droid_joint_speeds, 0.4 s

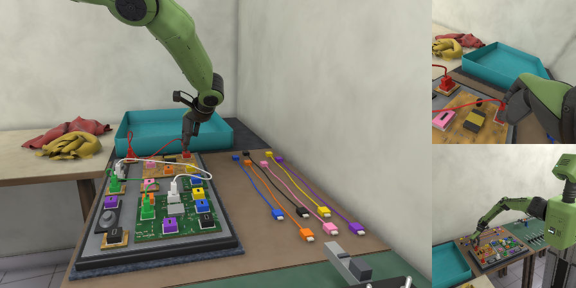R joints -50 75 56 40 91, 246 -627 77, 9 25 -96, 99 -16 5, 6, tips 15 32 124, 15 61 125, 7 44 63, -10 42 56. Torso joints 772. Base. Camera -572 -435 359, 89 -32 -32, -34 -94 -1

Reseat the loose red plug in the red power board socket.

[0.01, -0.02, 0.00, -0.02, -0.03, 1.00, 0.000, 0.000, 0.000, 0.000, 0.000, 0.000, 0.000, 0.000, 0.000, 0.000, 0.000, 0.000, 0.000, 0.000, 0.000, 0.000]
